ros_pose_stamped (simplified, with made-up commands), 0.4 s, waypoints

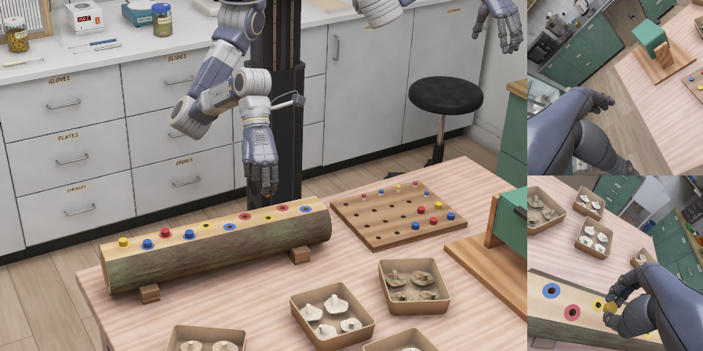R 533 -375 1041, 0 0 -100, 94 -33 0, 12, tips 15 32 124, 24 59 125, 6 59 125, -10 42 58, -22 41 52. L 458 319 1237, 0 0 -100, -100 0 0, 96, tips 15 12 123, 21 -106 124, 4 -106 125, -13 -107 122, -28 -104 102. Base. Camera 1801 -1053 1915, -76 40 -51, 47 88 -1
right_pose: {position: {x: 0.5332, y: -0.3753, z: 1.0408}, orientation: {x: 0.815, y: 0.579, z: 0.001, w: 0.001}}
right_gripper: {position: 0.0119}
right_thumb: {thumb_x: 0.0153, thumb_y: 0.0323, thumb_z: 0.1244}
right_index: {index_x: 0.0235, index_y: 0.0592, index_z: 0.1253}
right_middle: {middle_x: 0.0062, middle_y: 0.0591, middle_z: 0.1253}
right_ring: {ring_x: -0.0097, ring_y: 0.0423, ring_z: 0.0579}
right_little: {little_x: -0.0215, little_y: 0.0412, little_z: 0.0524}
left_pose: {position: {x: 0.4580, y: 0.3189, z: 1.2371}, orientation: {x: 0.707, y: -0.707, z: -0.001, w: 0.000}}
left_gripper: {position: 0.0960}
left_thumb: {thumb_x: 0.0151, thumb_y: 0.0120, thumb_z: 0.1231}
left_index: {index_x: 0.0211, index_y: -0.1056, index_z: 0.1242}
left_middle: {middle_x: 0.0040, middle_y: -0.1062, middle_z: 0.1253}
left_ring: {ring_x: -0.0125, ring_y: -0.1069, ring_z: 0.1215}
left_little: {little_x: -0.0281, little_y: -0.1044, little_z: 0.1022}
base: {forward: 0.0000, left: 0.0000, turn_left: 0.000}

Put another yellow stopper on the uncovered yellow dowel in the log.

right_pose: {position: {x: 0.5114, y: -0.5205, z: 1.0385}, orientation: {x: 0.851, y: 0.526, z: 0.000, w: -0.001}}
right_gripper: {position: 0.0000}
right_thumb: {thumb_x: 0.0162, thumb_y: 0.0400, thumb_z: 0.1226}
right_index: {index_x: 0.0235, index_y: 0.0568, index_z: 0.1246}
right_middle: {middle_x: 0.0061, middle_y: 0.0551, middle_z: 0.1235}
right_ring: {ring_x: -0.0099, ring_y: 0.0420, ring_z: 0.0580}
right_little: {little_x: -0.0212, little_y: 0.0412, little_z: 0.0529}
left_pose: {position: {x: 0.4581, y: 0.3186, z: 1.2368}, orientation: {x: 0.707, y: -0.707, z: -0.001, w: 0.000}}
